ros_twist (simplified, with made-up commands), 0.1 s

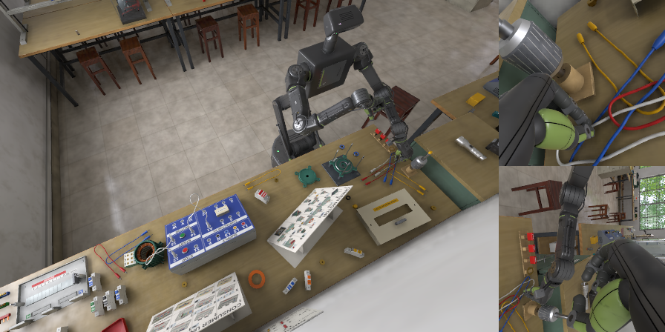R 475 -25 1155, 48 35 -80, -59 81 1, 9, tips 17 29 106, 18 65 107, 6 43 75, -10 41 66, -21 39 59. L 640 206 798, 6 0 -100, -97 -24 -5, 0, tips 15 -39 126, 17 -50 125, 7 -44 67, -9 -40 59, -21 -40 54. Base. Camera 919 -898 2018, -47 19 -86, 44 90 -4

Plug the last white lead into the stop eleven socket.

right_twist: {linear: {x: 0.000, y: 0.000, z: 0.000}, angular: {x: 0.00, y: 0.00, z: 0.00}}
right_gripper: {position: 0.010}
right_thumb: {thumb_x: 0.000, thumb_y: 0.000, thumb_z: 0.000}
right_index: {index_x: 0.000, index_y: 0.000, index_z: 0.000}
right_middle: {middle_x: 0.000, middle_y: 0.000, middle_z: 0.000}
right_ring: {ring_x: 0.000, ring_y: 0.000, ring_z: 0.000}
right_little: {little_x: 0.000, little_y: 0.000, little_z: 0.000}
left_twist: {linear: {x: -0.013, y: 0.009, z: 0.032}, angular: {x: 0.00, y: 0.00, z: 0.00}}
left_gripper: {position: 0.000}
left_thumb: {thumb_x: 0.000, thumb_y: 0.000, thumb_z: 0.000}
left_index: {index_x: 0.000, index_y: 0.000, index_z: 0.000}
left_middle: {middle_x: 0.000, middle_y: 0.000, middle_z: -0.010}
left_ring: {ring_x: -0.010, ring_y: -0.010, ring_z: 0.000}
left_little: {little_x: 0.000, little_y: 0.000, little_z: 0.000}
cmd_vel: {linear: {x: 0.000, y: 0.000}, angular: {z: 0.00}}
